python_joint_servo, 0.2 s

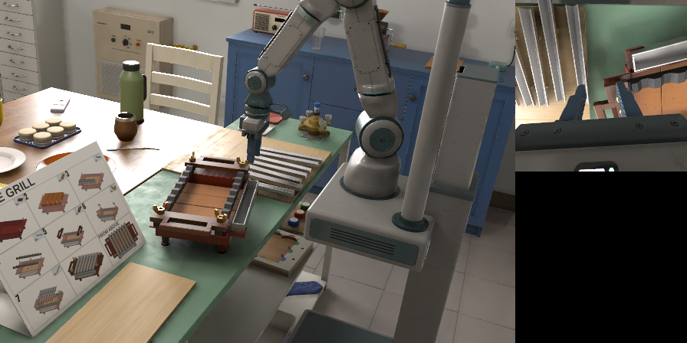R joints -20 13 -16 135 7 32 -7, 397 33 145, 1 0 -100, -10 100 0, 43. Torso joints 501. Base. Camera -164 1429 802, 33 -84 -43, -92 -39 7
arm.servo_j([-0.351, 0.225, -0.278, 2.364, 0.121, 0.557, -0.121])
arm.gripper.move(0.043)
torso.move(0.501)
base.move(0.000, 0.000, 0.000)

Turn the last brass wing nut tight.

arm.servo_j([-0.419, 0.249, -0.280, 2.333, 0.121, 0.572, 0.034])
arm.gripper.move(0.044)
